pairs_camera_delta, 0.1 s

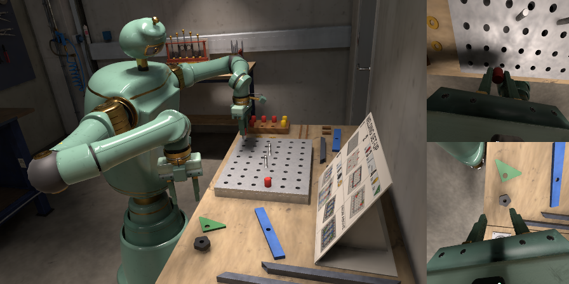R -75 150 895, 11 90 42, 99 -14 2, 50. L 126 -46 1367, 11 90 43, -43 43 -80, 23. Base. Camera 674, -10 -90 -42

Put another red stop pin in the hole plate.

R: position x=+0 y=+0 z=+0 rotation rx=+0.1 ry=+0.0 rz=+0.0 | L: position x=-26 y=+27 z=-55 rotation rx=+0.2 ry=+1.8 rz=+0.9 grip=-9 | base forward=+0 left=+0 turn_left=+0.0
